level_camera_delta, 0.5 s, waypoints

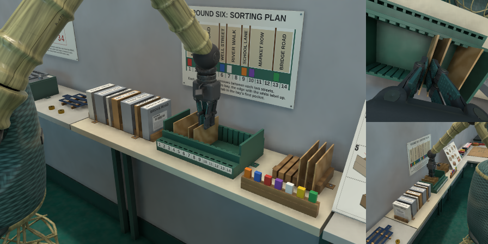R 69 481 1092, 0 100 0, -77 0 64, 10. Base. Camera 585, -1 40 92, 100 3 0

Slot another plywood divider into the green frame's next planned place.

R506473496500500500500 B500500500
